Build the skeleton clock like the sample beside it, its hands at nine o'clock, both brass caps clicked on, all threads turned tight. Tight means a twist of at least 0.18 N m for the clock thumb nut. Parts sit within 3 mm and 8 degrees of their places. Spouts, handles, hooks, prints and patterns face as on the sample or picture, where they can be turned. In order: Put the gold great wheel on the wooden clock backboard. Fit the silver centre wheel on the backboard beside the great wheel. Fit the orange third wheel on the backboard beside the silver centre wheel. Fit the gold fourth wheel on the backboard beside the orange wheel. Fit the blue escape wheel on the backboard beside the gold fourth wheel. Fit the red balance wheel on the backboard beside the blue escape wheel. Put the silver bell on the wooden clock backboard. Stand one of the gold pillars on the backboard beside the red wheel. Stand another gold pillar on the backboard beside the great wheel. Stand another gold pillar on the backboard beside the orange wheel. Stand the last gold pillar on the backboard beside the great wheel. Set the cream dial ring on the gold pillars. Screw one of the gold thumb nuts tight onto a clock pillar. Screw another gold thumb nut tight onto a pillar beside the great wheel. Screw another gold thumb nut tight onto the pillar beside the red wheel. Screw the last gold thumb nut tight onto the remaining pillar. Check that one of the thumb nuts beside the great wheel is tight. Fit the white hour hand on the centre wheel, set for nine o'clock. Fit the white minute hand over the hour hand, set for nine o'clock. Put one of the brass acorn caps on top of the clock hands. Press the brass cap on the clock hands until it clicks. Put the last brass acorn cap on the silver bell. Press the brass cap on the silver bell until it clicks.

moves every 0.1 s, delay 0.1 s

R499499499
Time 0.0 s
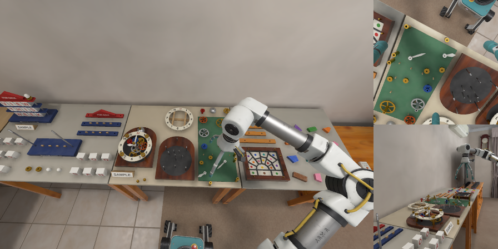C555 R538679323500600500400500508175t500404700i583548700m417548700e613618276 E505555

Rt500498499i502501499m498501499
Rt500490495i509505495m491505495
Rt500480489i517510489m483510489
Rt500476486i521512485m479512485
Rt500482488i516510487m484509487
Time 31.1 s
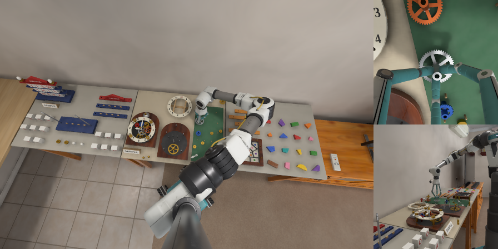C567 R521791380500600500568500427009t500491699i511507699m491506699e592678342 E461567

R460472462500509500500t500514495i480488491m517491493
R456475458500510500500
R455477458500510500500
R454478458500510500500
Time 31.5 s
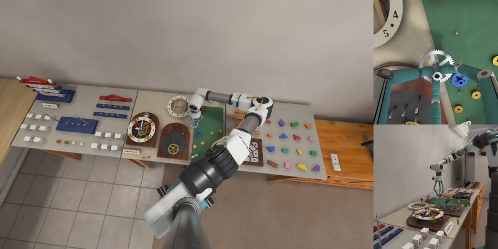C567 R507781367500600501560500420009t500491699i511507699m491505699e588682344 E461567

R455479457500511500500e476523509
R455479457499511500500e471525510
R455479457499510500500e466527510
R455481457499510500500e461529509
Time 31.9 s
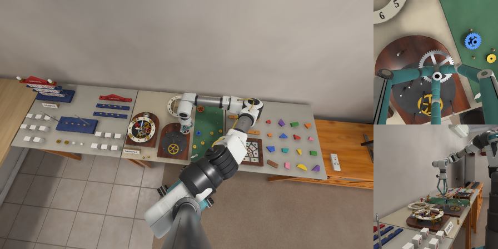C567 R493775354500600501550501413009t500491699i511507699m491505699e580690347 E461567

R456483459500509500500
R464489465500507500500
R473495474500505500500m517492493
R484500483
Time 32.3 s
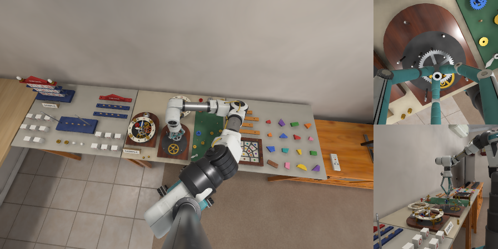C567 R477769339500600500539500408009t500491699i511507699m491506699e563702350 E461567

R491500490
hold
hold
hold
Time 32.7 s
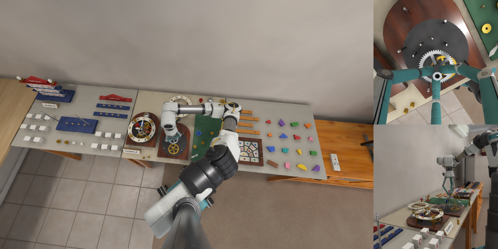C567 R474770336500600500538500407009t500491699i511507699m491506699e561704351 E461567

hold
hold
R500499499
R500500499
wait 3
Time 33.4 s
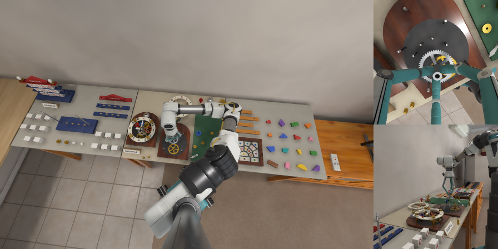C567 R474770336500600500538500407009t500491699i511507699m491506699e561704350 E461567

R499501499500504499500
R499504499501507498500t501513495m517493493
R498507499501508498500
R499508498501508498500
R499510499500506499500
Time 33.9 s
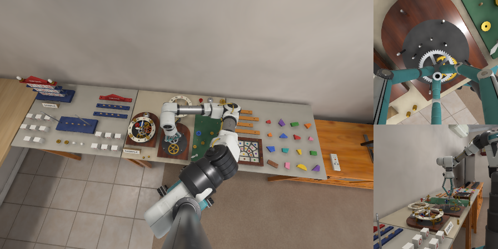C567 R474772336502600500531500405009t500492699i511506699m492506699e559706350 E461567

R500512499
R500517499t501512496
R500522498
R500525498
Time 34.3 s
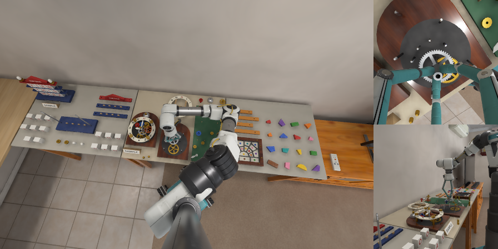C567 R474777336503600500527499404008t500492698i511506699m491506699e560708348 E461567

R500527498
R500527498t501511496i479489491
R500526498
R500522498
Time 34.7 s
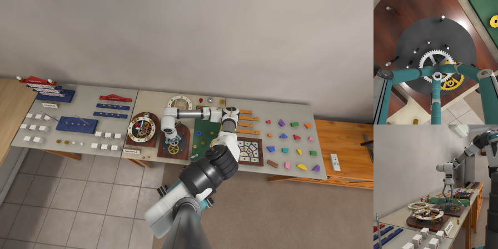C567 R474787336503600500527499404008t500492699i511506699m491506698e560711346 E461567

R500517498
R500509498
hold
R500500498t501511496i478490490
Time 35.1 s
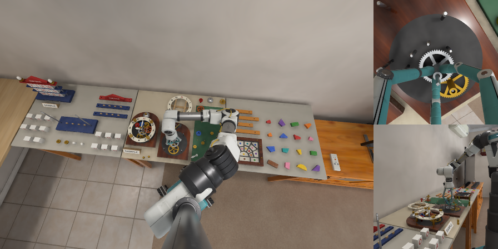C567 R474793336503600500527499404008t500492699i511506699m492506698e560712345 E461567

hold
hold
R500498498t501506498i489495496m508497497
R500495499t500501500i500500501m501500500
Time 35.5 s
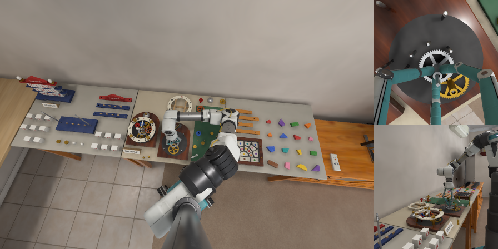C567 R474793336503600500527499404008t500491699i511507699m491506698e560712345 E461567

R500484499t500499500i501500500m499501500
R501471500t500499500i501501500m499501500
R506458507t500498499i501501499m498501499
R513453517t500498500i502501500m498501500
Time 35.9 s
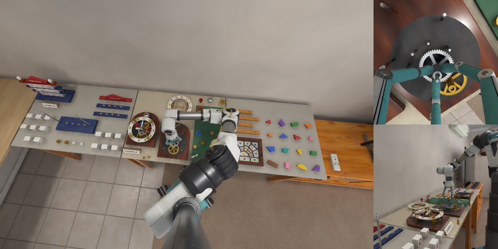C567 R474787337503600500527499404013t500489699i513507700m490507699e561709347 E461567

R523460531500501500500t500491500i506503500m494504500
R531473541i504502500m495503501
R536488548
R538498550
